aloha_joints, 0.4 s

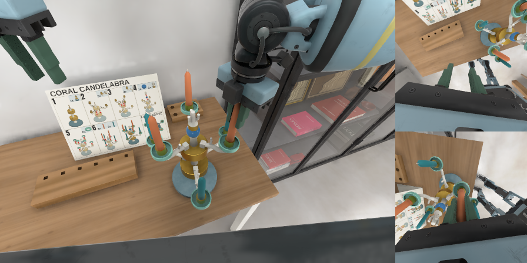R joints 122 34 -96 110 -75 88 -50, 419 -120 368, 1 2 -100, -82 -57 -2, 17. L joints 135 45 -93 100 -65 105 39, 430 235 500, 0 0 -100, -31 -95 0, 37. Torso joints 488. Base. Camera 130 -6 668, 65 -5 -75, -8 -100 0
[2.363, 0.792, -1.625, 1.744, -1.131, 1.826, 0.680, 0.34, 2.128, 0.595, -1.673, 1.913, -1.313, 1.529, -0.873, 0.16, 0.488, 0.000, 0.000, 0.000]

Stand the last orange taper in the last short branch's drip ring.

[2.363, 0.792, -1.625, 1.744, -1.131, 1.826, 0.680, 0.34, 2.110, 0.591, -1.683, 1.916, -1.333, 1.513, -0.868, 0.11, 0.488, 0.000, 0.000, 0.000]
